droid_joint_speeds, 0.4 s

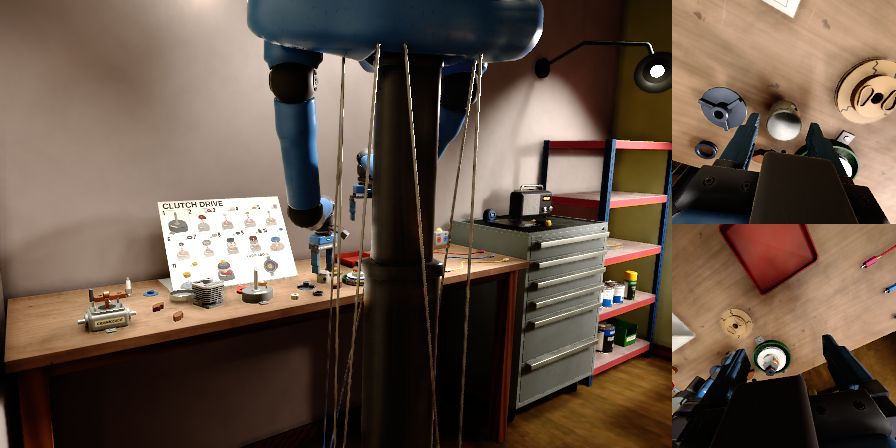R joints -8 37 73 0 -110 8, 636 -142 214, 0 0 -100, 0 -100 0, 94. L joints -21 18 74 0 -92 56, 517 49 50, 0 0 -100, 57 -82 0, 62. Torso joints 825. Base. Camera -1098 384 464, 96 -23 -15, -23 -97 1

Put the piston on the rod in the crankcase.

[0.00, 0.00, 0.00, 0.00, 0.00, 0.00, 0.00, 0.00, 0.02, -0.21, 0.00, 0.18, 0.00, 0.34, 0.000, 0.000, 0.000, 0.000]
